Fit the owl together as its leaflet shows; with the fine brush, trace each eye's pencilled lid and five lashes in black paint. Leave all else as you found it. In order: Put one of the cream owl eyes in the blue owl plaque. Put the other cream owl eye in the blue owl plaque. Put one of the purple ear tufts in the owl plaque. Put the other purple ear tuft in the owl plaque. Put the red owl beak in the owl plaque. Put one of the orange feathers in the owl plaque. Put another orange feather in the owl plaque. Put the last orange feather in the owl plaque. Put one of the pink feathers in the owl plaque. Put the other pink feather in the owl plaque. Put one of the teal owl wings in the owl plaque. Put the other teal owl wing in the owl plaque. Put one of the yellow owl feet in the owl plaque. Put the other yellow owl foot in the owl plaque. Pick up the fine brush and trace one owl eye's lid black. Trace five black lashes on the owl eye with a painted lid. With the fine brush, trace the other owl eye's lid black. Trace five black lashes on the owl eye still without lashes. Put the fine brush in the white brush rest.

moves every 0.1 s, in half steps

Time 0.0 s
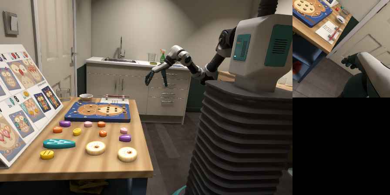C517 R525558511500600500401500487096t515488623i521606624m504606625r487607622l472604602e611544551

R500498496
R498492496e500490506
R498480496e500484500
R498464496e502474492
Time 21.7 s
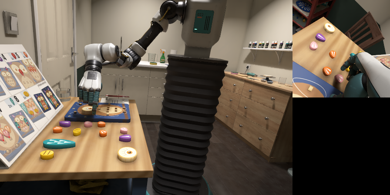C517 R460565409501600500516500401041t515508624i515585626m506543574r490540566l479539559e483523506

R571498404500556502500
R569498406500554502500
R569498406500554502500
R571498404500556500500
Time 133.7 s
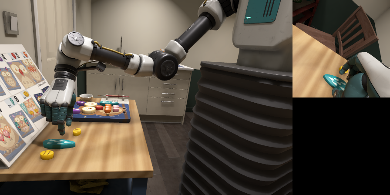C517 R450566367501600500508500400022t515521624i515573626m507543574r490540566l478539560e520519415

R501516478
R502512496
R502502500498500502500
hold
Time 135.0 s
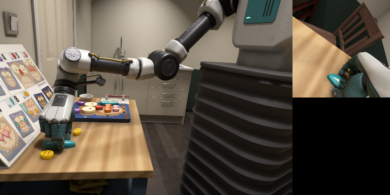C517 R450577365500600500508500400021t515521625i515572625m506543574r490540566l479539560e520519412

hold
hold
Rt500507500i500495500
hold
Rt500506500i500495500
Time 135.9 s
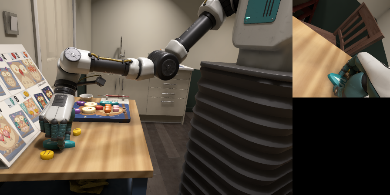C517 R450577365500600500508500400012t515528624i515566625m507544573r490540565l478539559e520519412

R504462498i500494499m500500497r500500497
R508444508t500507499i501494499m500500497r500500497l501501497
R513438528500498500500m500500497r500500497
R527450555t501507498i501493498m500500497r500500497l500500498
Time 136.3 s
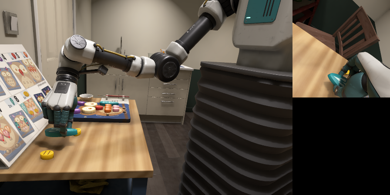C517 R452566369500600500509500400011t515529625i515566625m507544569r490540561l479540555e521521415

R538472579500498500500t501508498i501492498m500500497r500500497l500500498
R546492593500496500500m500500497l500500498
R545498599i501492498m500500497r500501498l500501498
R547498601500496498500m500500497r500501498l500501498
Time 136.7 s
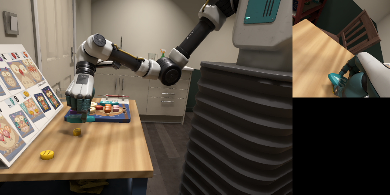C517 R459565386499600500511500401011t515529624i515566625m507544566r490540559l478540553e528527434

R547498597
R545498597502496498500m500501498r500501498l500501498
R545498599
R543500595500496500500
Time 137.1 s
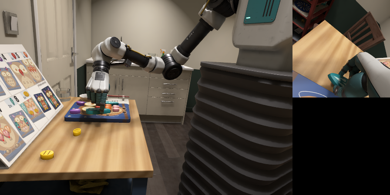C517 R469565409500600500513500401012t515529624i515566625m507545563r490541556l478541551e534524460

R542502585r500502499
R530508563
R517514532
R506516508
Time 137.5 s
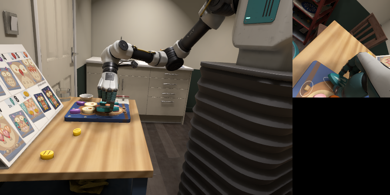C517 R474567420499600500514500401012t515529624i515566625m507545563r490543556l478541551e538516478

hold
R500502498
hold
hold
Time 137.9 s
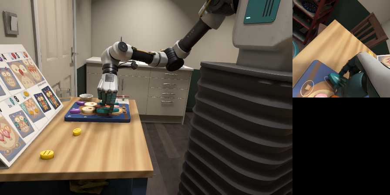C517 R474568420500600500514500401012t515529624i515566625m507545563r490543556l478541551e539516478

R502502500500496500500
R500508500500494500500
R500510498500494500500
R500506498
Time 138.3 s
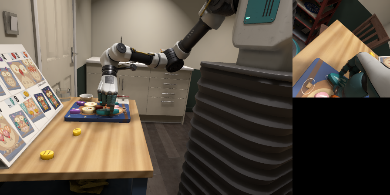C517 R474570420500600500517500401012t515529624i515566625m507545563r490543556l478541551e538518476

R502504500
R502502502
R502502498
R502502496
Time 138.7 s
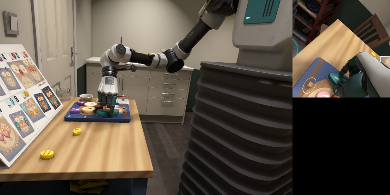C517 R474571420500600500517500402012t515529624i515566625m507545563r490543556l478541551e539518476

R502502496
R502502500
R502502500
R502502498
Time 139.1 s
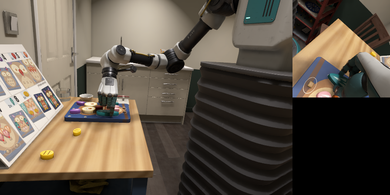C517 R474572420500600500517500402012t515529624i515566625m507545563r490543556l478541551e539518475

hold
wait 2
Rt500504499i500496499
Rt500499500i500499500
Rt500498500i500502500
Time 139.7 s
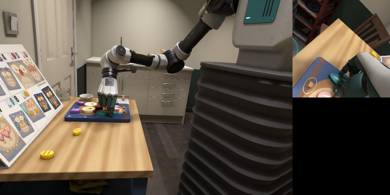C517 R474572420500600500517500402013t515528624i515566625m507545563r490543556l478541551e539519475

Rt500496500i500504500
hold
Rt500497500i500502500m500500501r500499501l500500501
hold
Rt500498500r500500501
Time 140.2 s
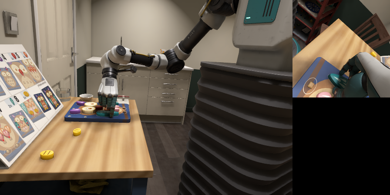C517 R474572420500600500517500402018t515524624i515570625m507545564r490542556l478541551e539519475

R500486498t500498500
R500466498500502500500
R494458490500514500500t499498500
R485466474500534500500t500499500m500499502r500499502l500499501
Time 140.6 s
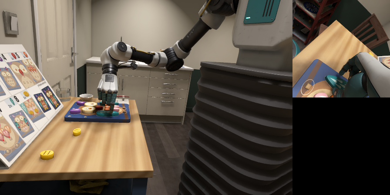C517 R473567420500600500514500401020t515523624i515570625m507545564r490543557l478542552e538516478

R475480457500552500500m500499505r500500503
R471488447500562500500m500500506r500500504l501498503
R469494445500566500500i500501500m499500506r500499503l501499506
R469498447500566502500m499500502r499499502l501499505
